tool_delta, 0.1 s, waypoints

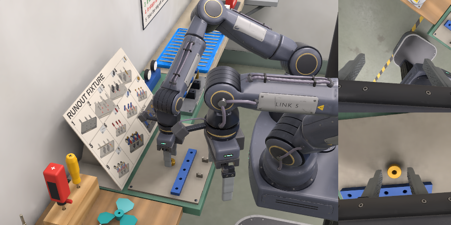R -34 937 1022, 0 100 0, 30 0 95, 46. L 82 666 666, 0 100 0, -15 0 99, 110. Base. Camera 1775, -2 59 80, 100 4 0

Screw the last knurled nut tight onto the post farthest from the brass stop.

R500500514501500501500 L499501500500500501500 B500500500
